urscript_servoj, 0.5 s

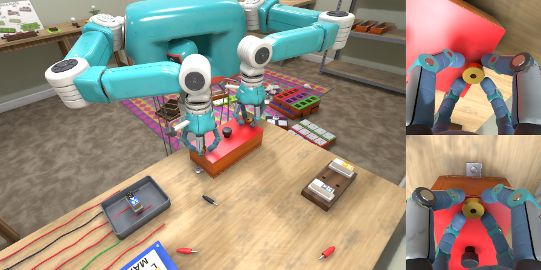R joints 80 34 -65 90 -96 94 91, 473 -85 78, -1 0 -100, -94 34 1, 30, tips 0 -22 122, 21 0 122, 0 22 122, -22 0 122. L joints 83 40 -72 109 -92 90 -92, 401 93 77, -1 0 -100, -100 -5 0, 30, tips 0 22 122, 22 0 122, 0 -22 123, -21 0 122. Torso joints 376. Base. Camera 914 -197 481, -76 20 -62, 30 95 -6
servoj([1.4018, 0.5850, -1.1389, 1.5783, -1.6806, 1.6491, 1.5913]) # right
rq_move(194) # right
set_thumb([0.000, -0.022, 0.122]) # right
set_index([0.021, 0.000, 0.122]) # right
set_middle([0.000, 0.022, 0.122]) # right
set_ring([-0.022, 0.000, 0.122]) # right
servoj([1.4479, 0.6994, -1.2505, 1.9058, -1.6127, 1.5650, -1.6038]) # left
rq_move(193) # left
set_thumb([0.000, 0.022, 0.122]) # left
set_index([0.022, 0.000, 0.122]) # left
set_middle([0.000, -0.022, 0.123]) # left
set_ring([-0.021, 0.000, 0.122]) # left
set_torso([0.376])
set_base([0.000, 0.000, 0.0000])

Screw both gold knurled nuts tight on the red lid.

servoj([1.4320, 0.5940, -1.1835, 1.5742, -1.6538, 1.6167, 0.4041]) # right
rq_move(182) # right
set_thumb([0.000, -0.025, 0.123]) # right
set_index([0.024, 0.000, 0.123]) # right
set_middle([0.000, 0.025, 0.123]) # right
set_ring([-0.025, 0.000, 0.123]) # right
servoj([1.4277, 0.6929, -1.2266, 1.9040, -1.6237, 1.5841, -0.4159]) # left
rq_move(185) # left
set_thumb([0.000, 0.024, 0.123]) # left
set_index([0.024, 0.000, 0.123]) # left
set_middle([0.000, -0.024, 0.123]) # left
set_ring([-0.023, 0.000, 0.123]) # left
set_base([0.000, 0.000, 0.0004])
